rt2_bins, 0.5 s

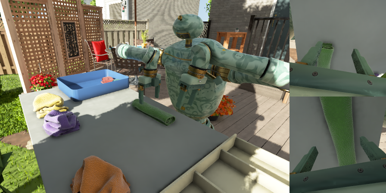R 473 34 893, 0 -1 -100, -100 -9 0, 100. L 462 244 941, 18 -13 -97, 98 4 18, 70. Base. Camera 975 620 1232, -58 -72 -39, -78 62 1

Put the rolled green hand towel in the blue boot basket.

0 122 131 104 128 128 128 33 128 128 128 128 128 128 92 128 128 128
